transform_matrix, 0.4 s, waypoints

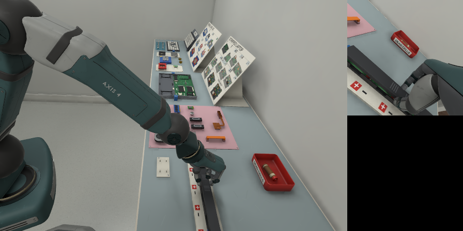R 561 -210 49, 0 0 -100, 91 -42 0, 11, tips 15 28 124, 15 63 126, 7 45 63. Base. Camera 256 -519 555, 41 73 -55, 89 -45 7
matrix: 0.416 0.909 -0.001 0.561 0.909 -0.416 0.004 -0.210 0.003 -0.003 -1.000 0.049; gripper: 0.011; thumb: 0.015 0.028 0.124; index: 0.015 0.063 0.126; middle: 0.007 0.045 0.063
base: 0.000 0.000 0.000

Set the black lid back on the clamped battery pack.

matrix: 0.415 0.910 -0.001 0.561 0.910 -0.415 0.005 -0.210 0.004 -0.003 -1.000 0.041; gripper: 0.000; thumb: 0.017 0.040 0.121; index: 0.017 0.051 0.123; middle: 0.007 0.045 0.062
